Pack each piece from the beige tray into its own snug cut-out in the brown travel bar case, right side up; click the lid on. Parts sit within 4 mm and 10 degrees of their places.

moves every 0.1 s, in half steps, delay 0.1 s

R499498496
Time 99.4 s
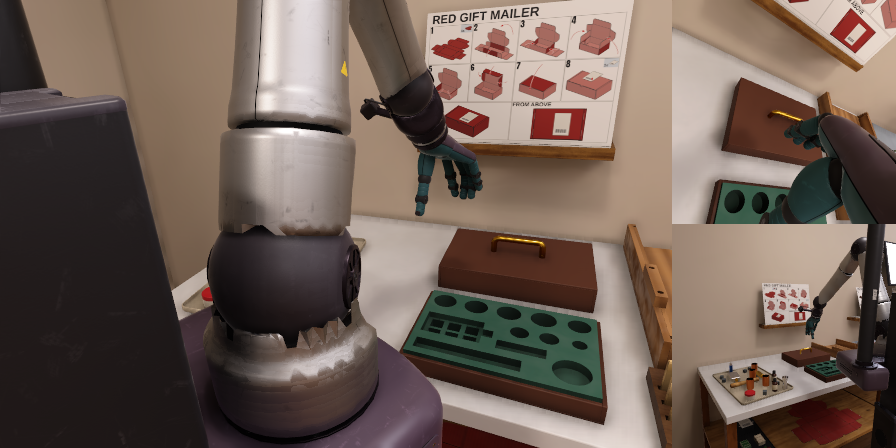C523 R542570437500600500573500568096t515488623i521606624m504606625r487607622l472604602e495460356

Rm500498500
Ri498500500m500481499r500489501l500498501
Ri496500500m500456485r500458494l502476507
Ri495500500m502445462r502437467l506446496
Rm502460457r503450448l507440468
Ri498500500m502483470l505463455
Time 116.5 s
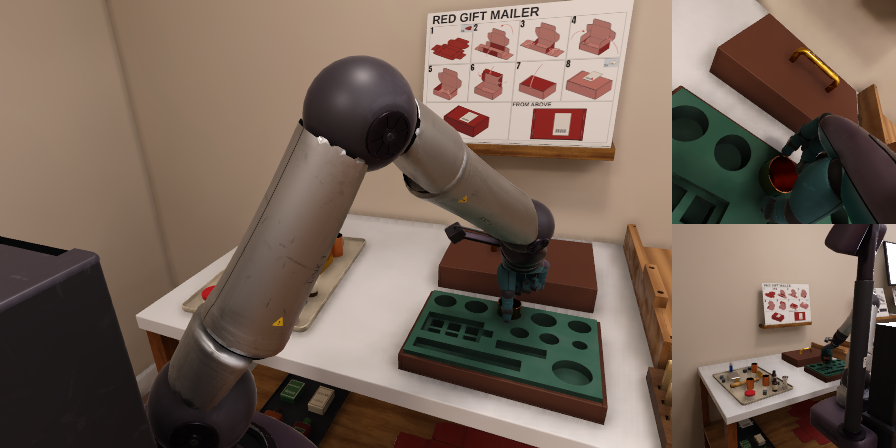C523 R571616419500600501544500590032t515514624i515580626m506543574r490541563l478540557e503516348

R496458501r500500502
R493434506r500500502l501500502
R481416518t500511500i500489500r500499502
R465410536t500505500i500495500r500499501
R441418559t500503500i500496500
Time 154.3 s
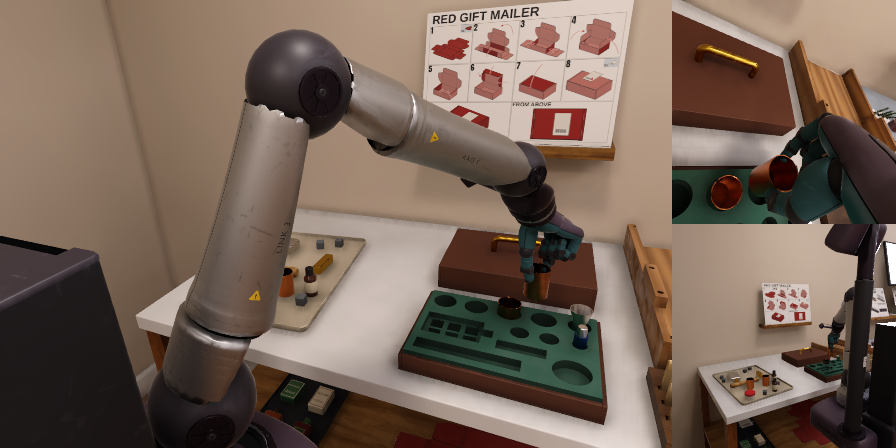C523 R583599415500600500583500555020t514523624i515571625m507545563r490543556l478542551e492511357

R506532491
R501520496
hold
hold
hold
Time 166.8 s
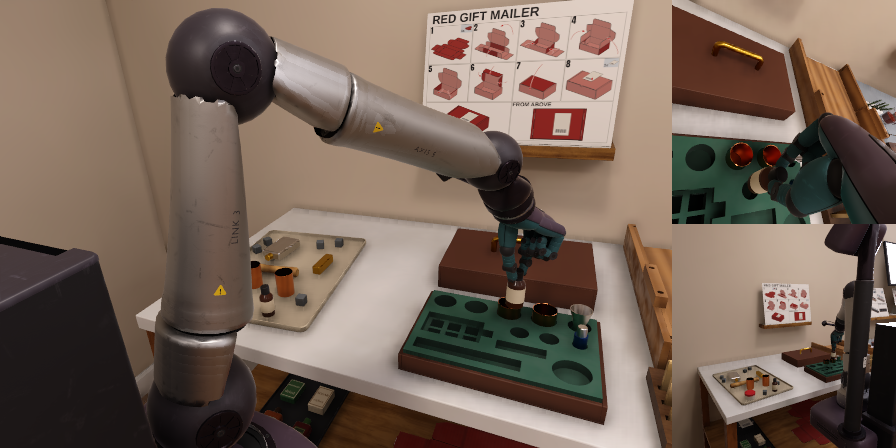C523 R573592404499600500583501555005t515532624i516559625m507545563r490543556l478542551e477505355

R562544463t502512496
R532546479502500498500
R512536489
R503522493
R500510498
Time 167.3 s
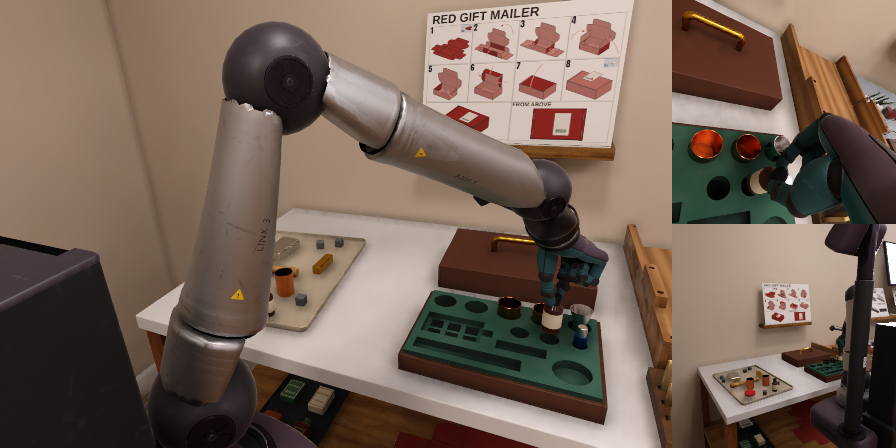C523 R581600400500600500583500555005t515532624i516559625m507545563r490543556l478542551e486508356

hold
hold
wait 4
R498498498
R496498499
hold
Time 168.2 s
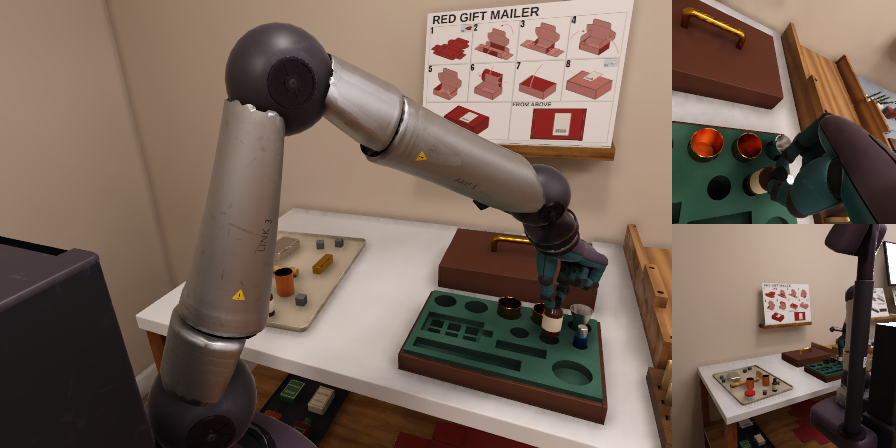C523 R581601400500600501583500555005t515532624i516559625m507545563r490543556l478542551e486508356

hold
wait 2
R500504498
R502508498
R502514500
R502514500
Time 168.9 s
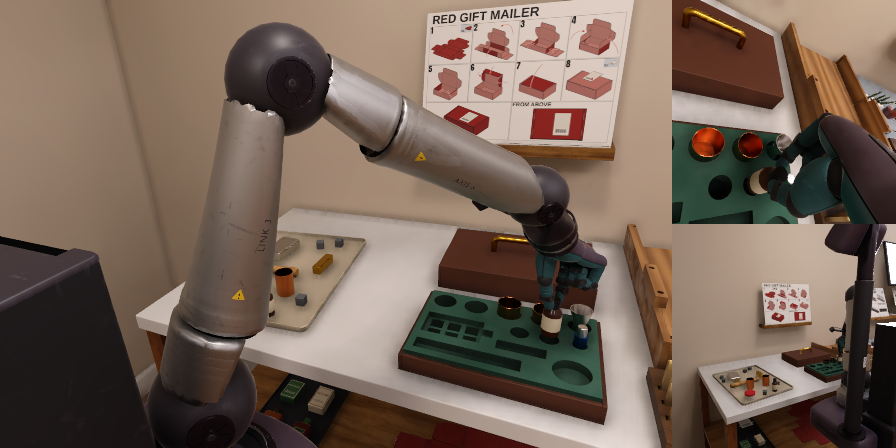C523 R581602400500600500583500555005t515532624i516559625m507545563r490543556l478542551e486508356

R500516500
R500514498
R498512498
hold
hold
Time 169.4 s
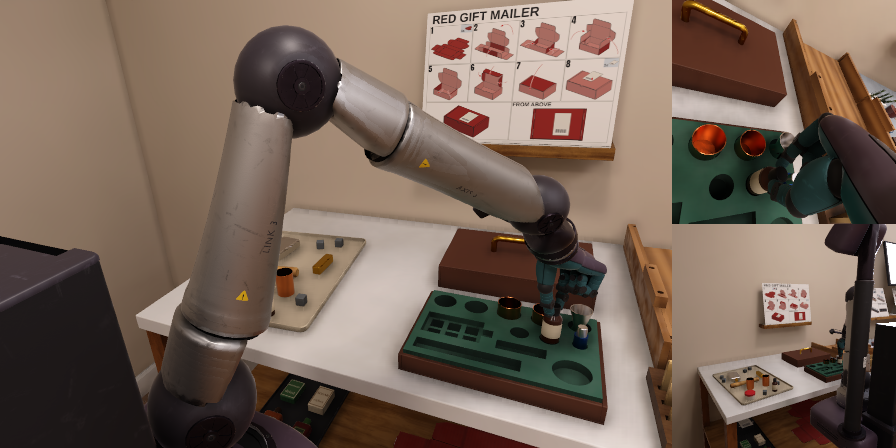C523 R581605400500600500583500555005t515532624i516559625m507545563r490543556l478542551e488509356

hold
hold
R500506498
R500516498
R498526498
R498530498
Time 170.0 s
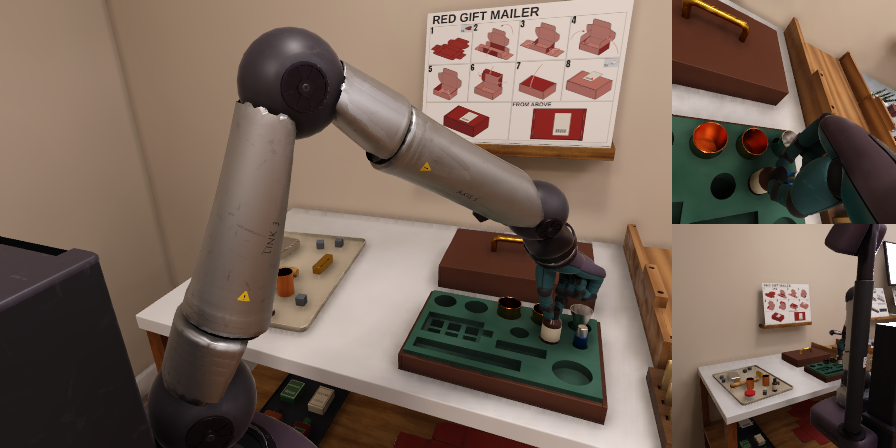C523 R581607400500600500583500555005t515532624i516559625m507545563r490543556l478542551e489509356

R498526498
R500520498
R500514498
Rt502509498i501491498
Rt500503499i500497499
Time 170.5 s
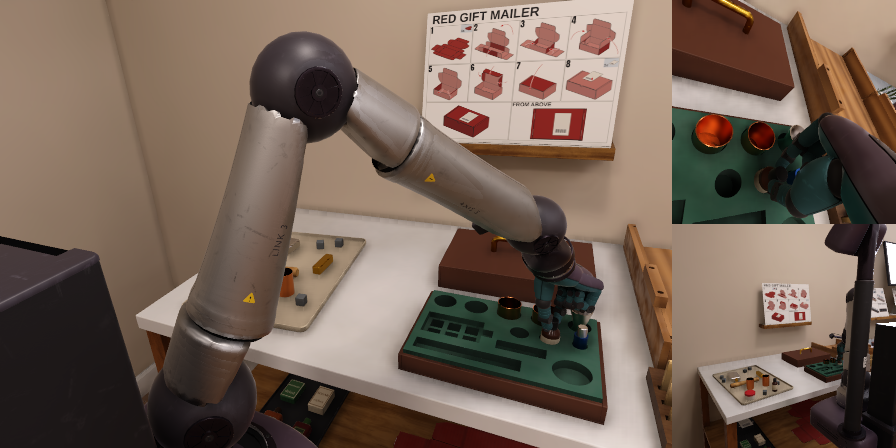C523 R581612400500600500583500555005t515532624i516560626m507545563r490543556l478542551e491510356

Rt500499500i500501500
Rt500497500i500503500
Rt500495500i500505500
Rt500494500i500507499m500499505r500498504l500498504
Rt500496500m500499504r500499503l500499503
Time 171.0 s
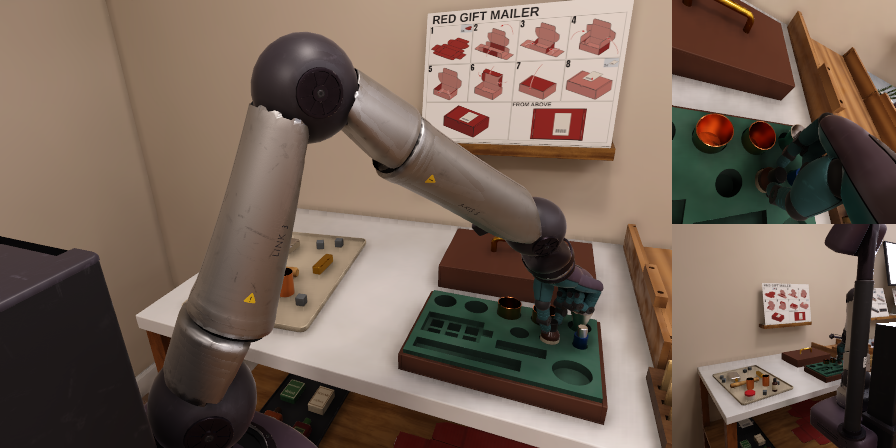C523 R581612400500600500583500555013t515527624i516565626m507545564r490542557l478541551e491510356

Rt500499500m500499507r500498507l501498505
Ri499501500m499499507r500500504
Rm499500506r500500504l500500502
Rm500500502r500500502l500500502
R498492498m500500502r500500502
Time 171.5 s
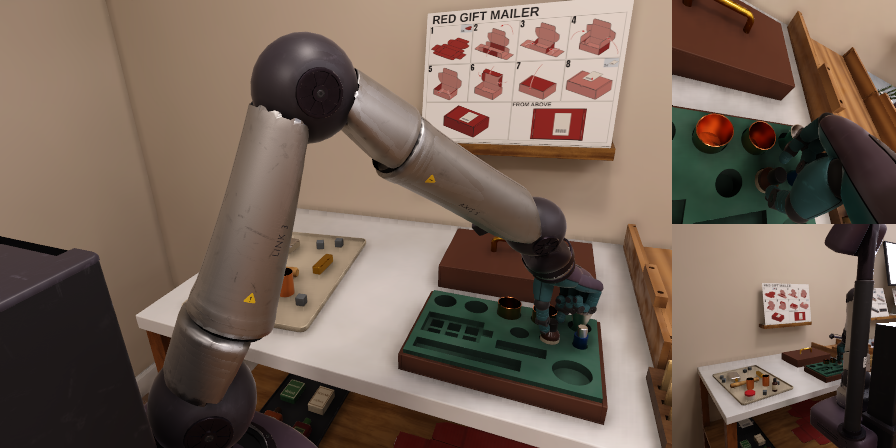C523 R581612400500600500583500555015t515525624i515569625m506543573r490541564l478540557e491510356

R498480498i500499500r500500502
R494462501l500500502
R484444503r500499501
R462436512t500487500i500513500l501500501
R431436522t500481500i500518500
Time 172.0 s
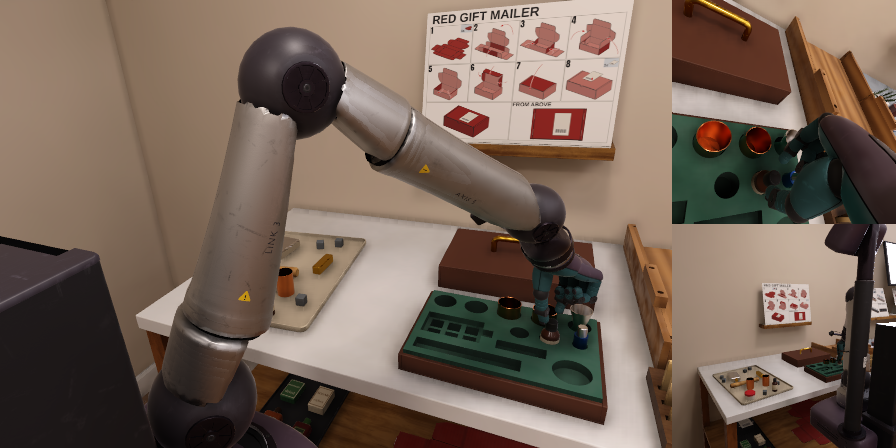C523 R579604401500600501583500555019t515523624i515571625m506543574r490540566l478539559e486508356

R401448533t500484500
R380462541
R370478543
R365488546i500501500
R363496547
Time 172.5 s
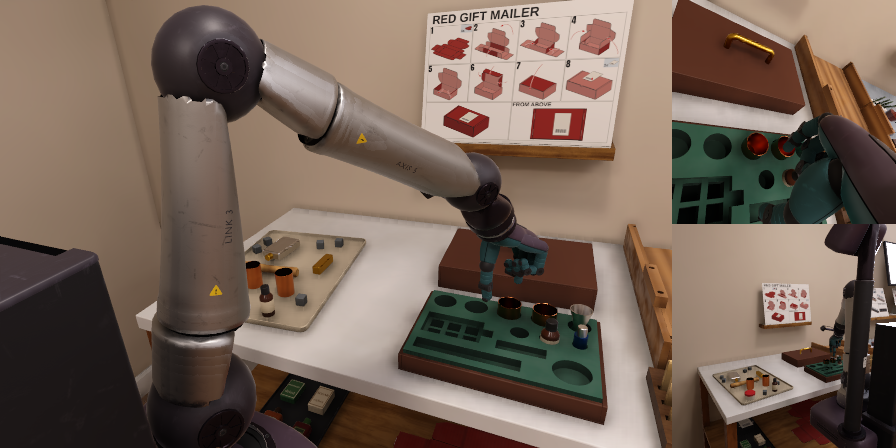C523 R557597409500600501583500555043t515507624i515586625m506543574r490540566l479539559e468503352

R363498547
R363500549
R363502547
R363502547
R363502547
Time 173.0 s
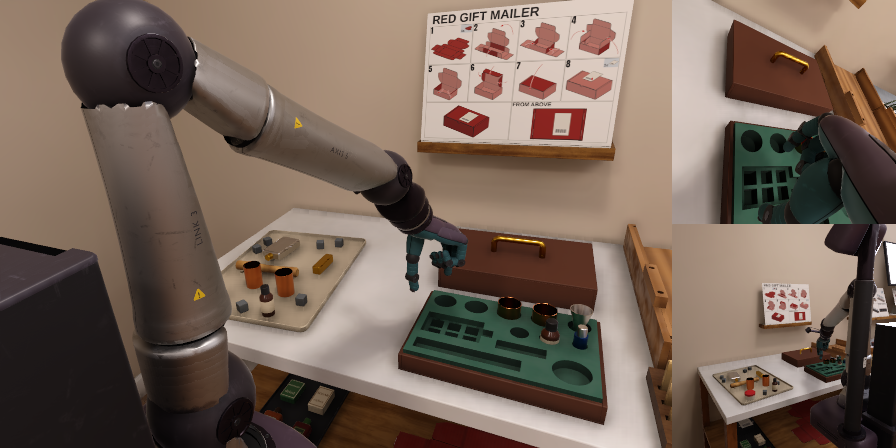C523 R529597418500600501583500556043t515507624i515587625m506543574r490540566l479539559e457502343

R365500548
R365500548
R365500548
R363502547
R363502547
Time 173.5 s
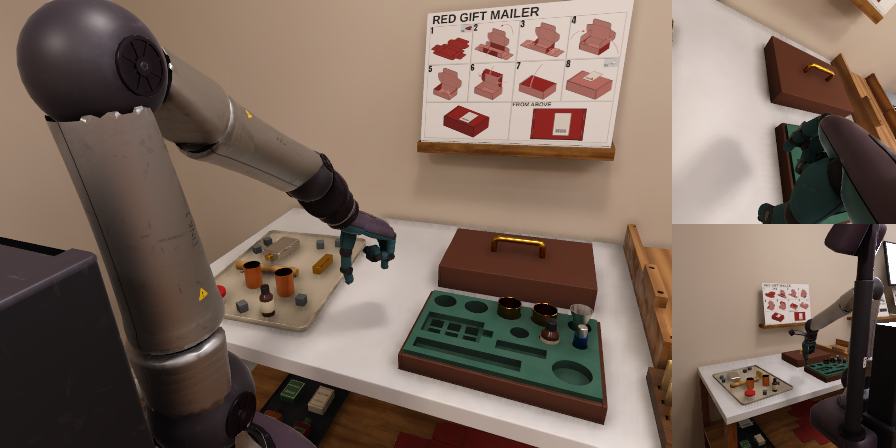C523 R502598428500600500583499555043t515507624i515587625m506543574r490540566l479539559e454502338

R363502549
R365502548
R365502548
R365502546
R365500546
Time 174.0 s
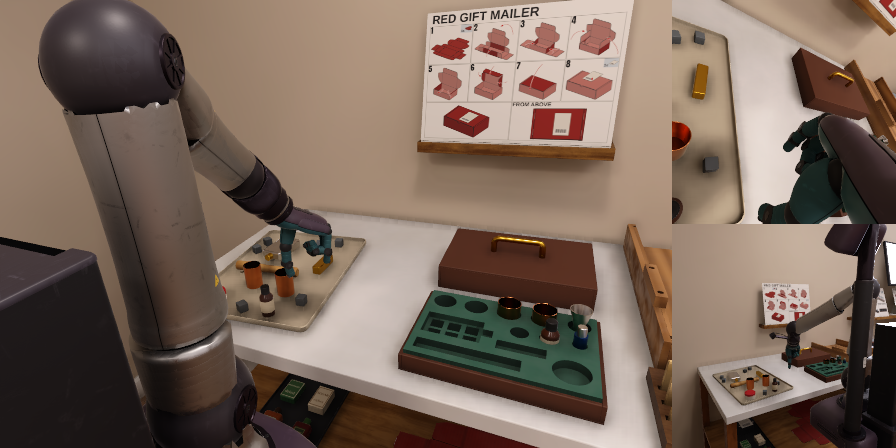C523 R475598438500600501583499555043t515507624i515587625m506543574r490540566l479539559e457502343

R363500547
R363502547
R363504549
R365508546
R367516546e491522606
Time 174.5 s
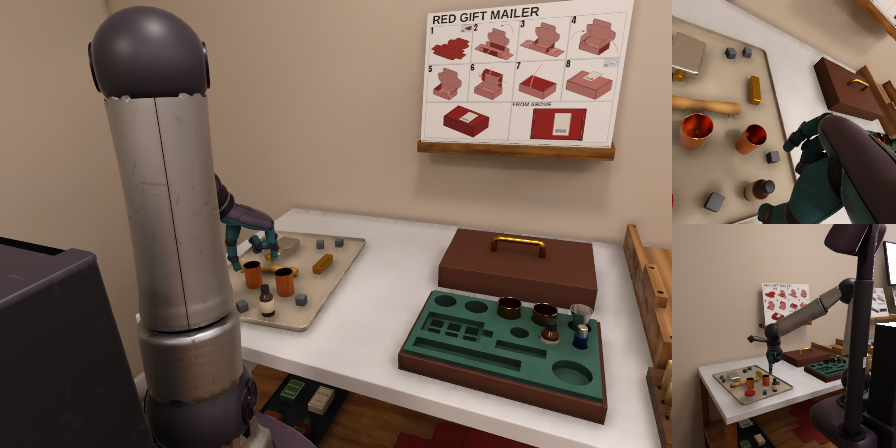C523 R447599448500600501583499555043t515507624i515587625m506543574r490540566l479539559e458504359

R372526543
R387542538
R410556531
R439564519
R468560511
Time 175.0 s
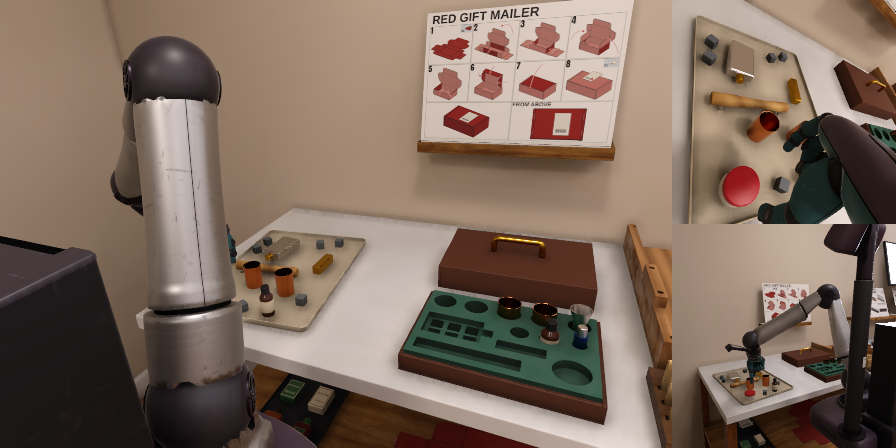C523 R426607456500600500583500555043t515507624i515587625m506543574r490540566l479539559e453510379

R486548503
R496532499
R500518498
hold
R502504498
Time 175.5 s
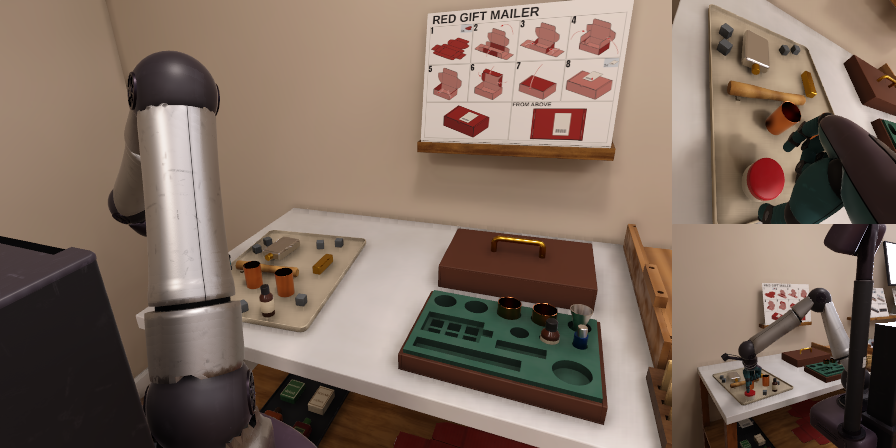C523 R424614456500600501583500555043t515507624i515587625m506543574r490540566l479539559e451512384

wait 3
R502498498
hold
R504498497
hold
R504498497
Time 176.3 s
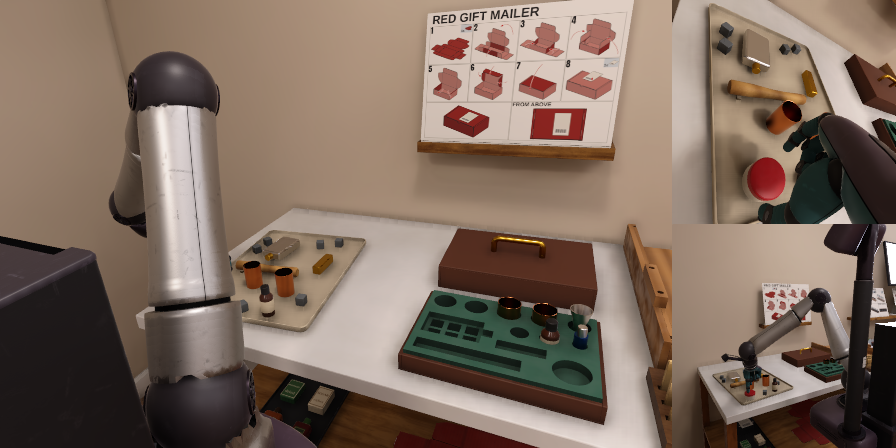C523 R424614456500600501583500555043t515507624i515587625m506543574r490540566l479539559e451512384

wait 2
R502506498
R502516498500498500500
R502526498
R502530498
R502530498
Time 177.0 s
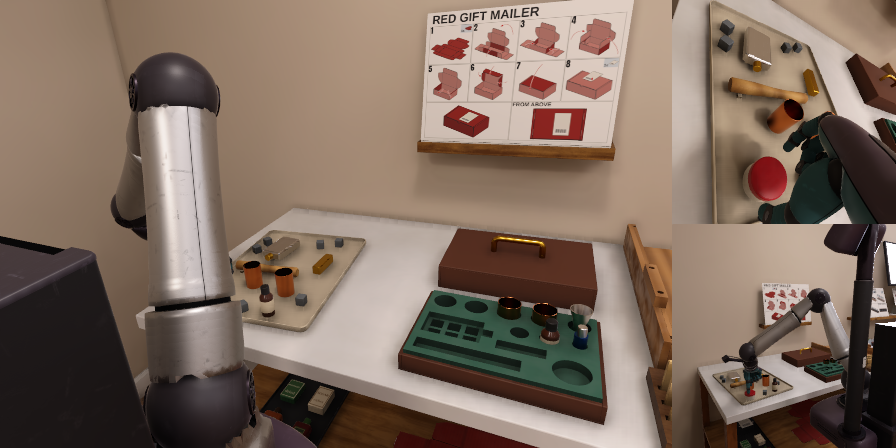C523 R424617456500600500583500556043t515507624i515587625m506543574r490540566l479539559e451513385

R500526498t500505500i500494500
R500520498
R500512498i500494500
Rt500504500i500495500
Ri500495500
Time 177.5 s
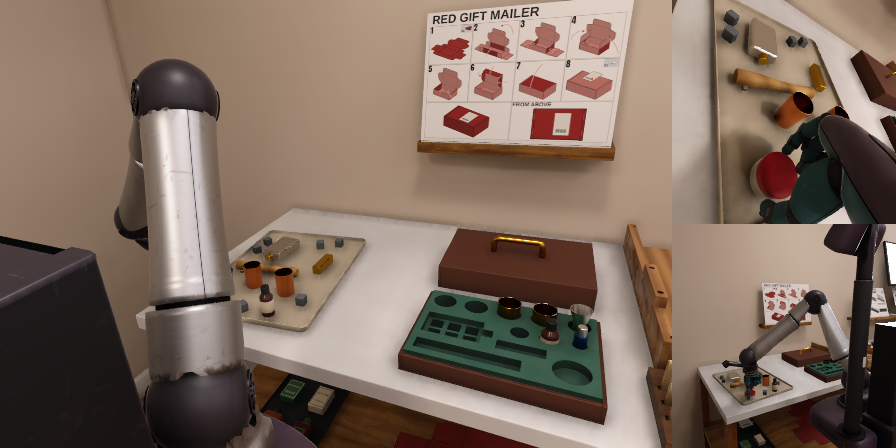C523 R424622456500600500583500556035t515511624i515580625m506543574r490540566l479539559e450515388

Rt500503500i500495500
Rt500499500i500500501
Rt500503500i500497500
Rt501508499i501492499m500500497r500500498l500500498
Rt500512499i501488498r500500497
Rm500500497r500500497l501500497
R502492498t500513499i501487498m500500497r500500497
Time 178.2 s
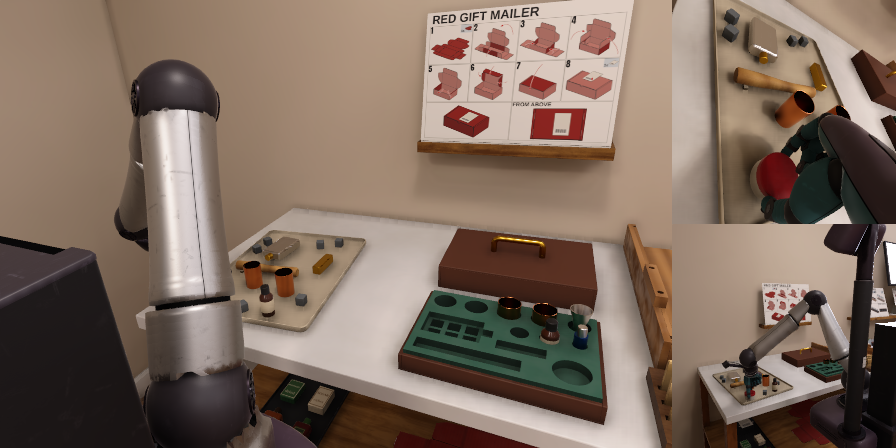C523 R424622456500600500583500556030t515514624i515576625m506543572r490540564l479539557e450515388

R502482498m500500497r500500497l501501498
R504460497m500500497r500500497l500500498
R507432494m500500497r500500497l500500498
R520412488
R540402477t501512498m500500497r500501497l500501498
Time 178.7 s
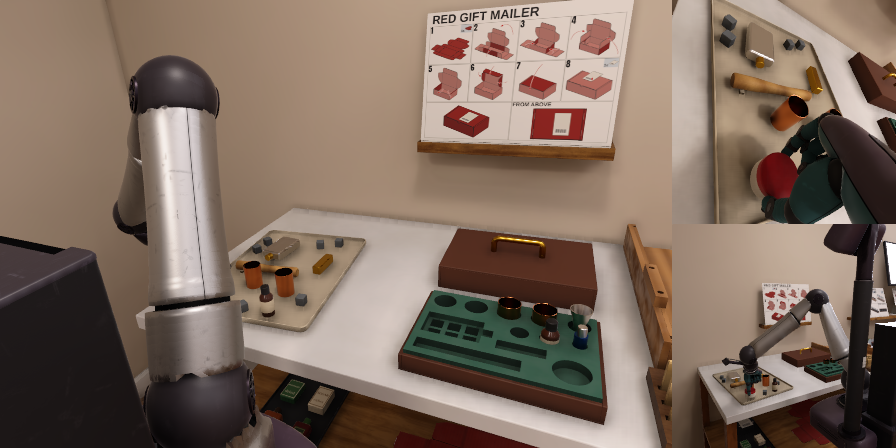C523 R425616456500600500583500556030t515515625i515576625m506543567r490540559l479540554e451512382

R568410465
R594426452
R615448442m500501498r499501499l500501499
R626466437
R629478434
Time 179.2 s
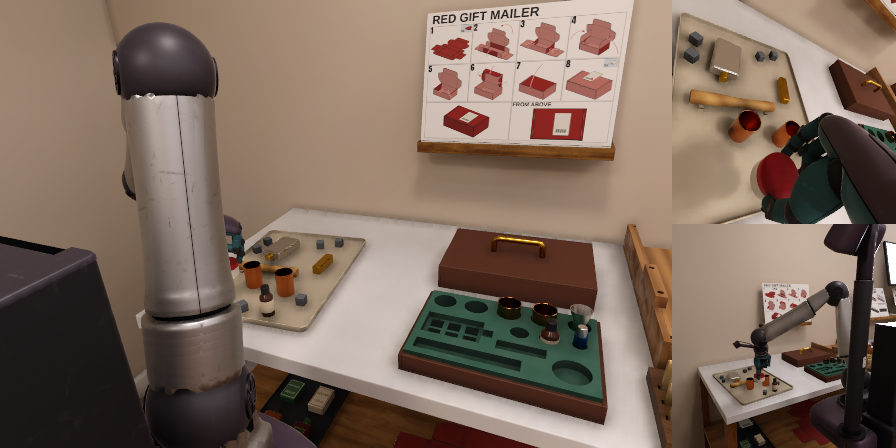C523 R440600448500600501583500556030t515515624i515576625m506544564r490541557l478541552e457504361

R629488434m500501499r500502499
R631492432
R631496432
R631496432
R631496434
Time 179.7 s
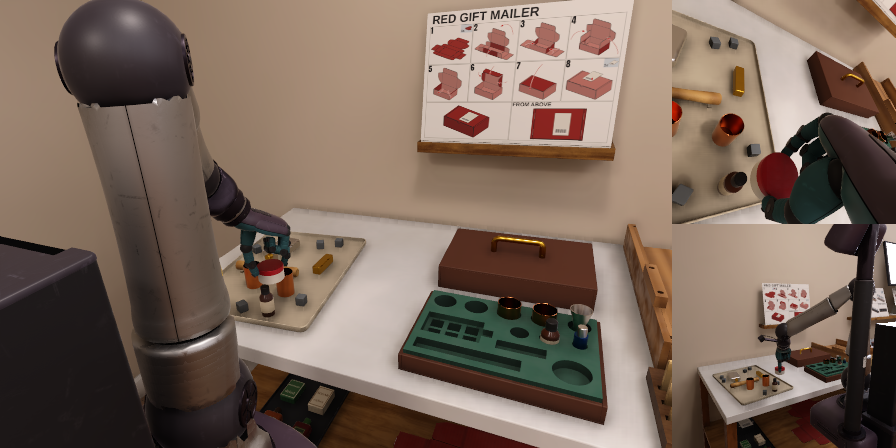C523 R466598436500600500583500556031t515515624i515576625m506545562r490543556l478541551e456502340

R631494434
R631494434
R631496434
R631496434
R633496434
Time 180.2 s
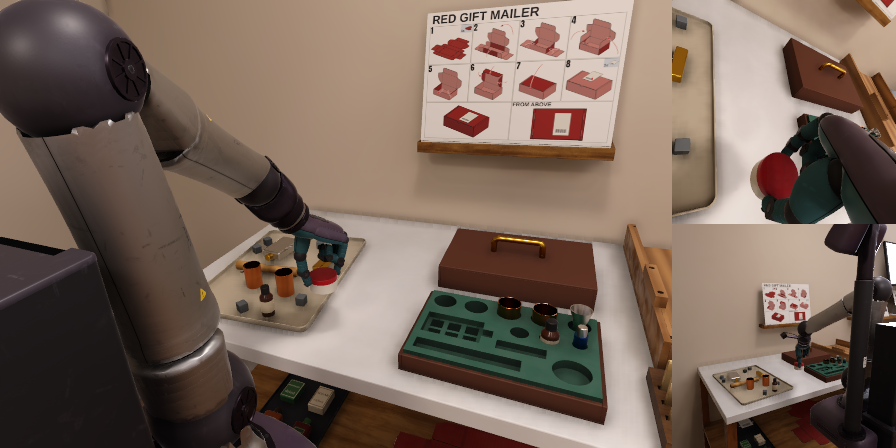C523 R492598423499600500583500556031t515515624i515576625m506545562r490543556l478541551e451503329

R631496434
R631496434
R631496434
R633496434
R633496434
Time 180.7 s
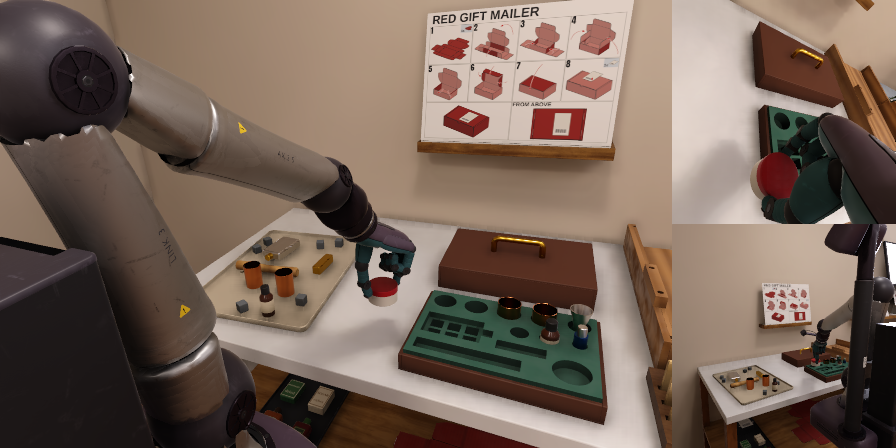C523 R518597410499600501583500556031t515515624i515576625m506545562r490543556l478541551e451503331

R633496432
R633496432
R633496432
R633496434500500498500
R631498434
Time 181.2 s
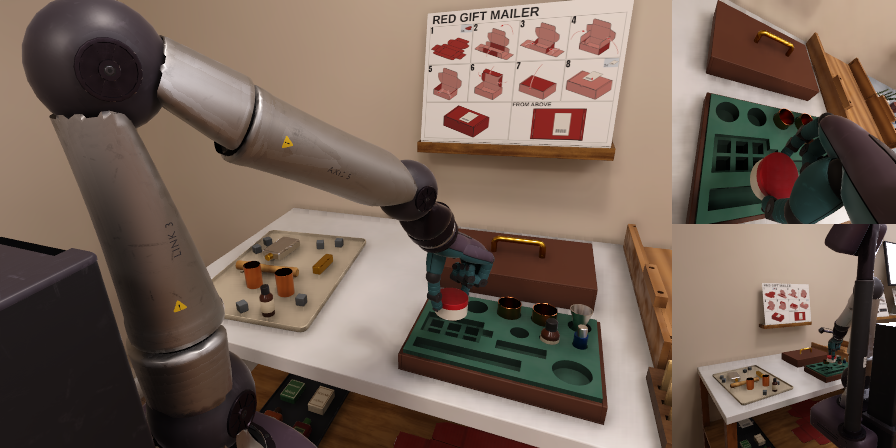C523 R545597397499600501583501556031t515515624i515576625m506545562r490543556l478541551e457502344

R632500436
R630508436
R626518437
R611534444
R589548455
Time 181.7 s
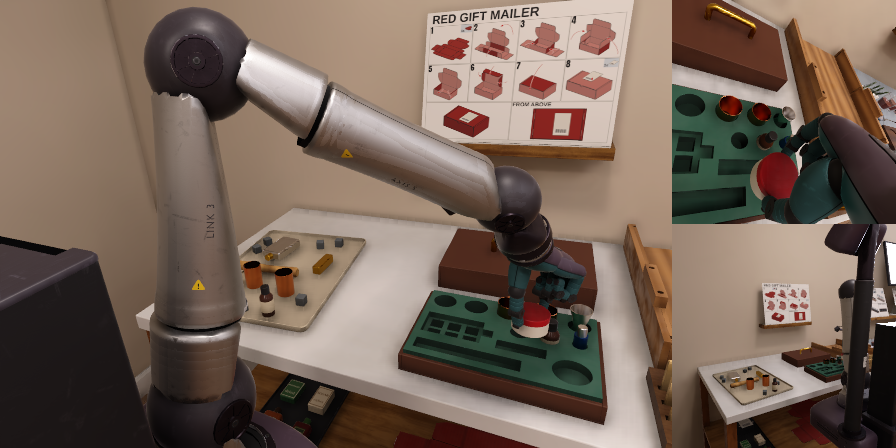C523 R571598385499600500583501556031t515515624i515576625m506545562r490543556l478541551e475506361

R559554469
R531552481
R512542491
R503530495
R500518498
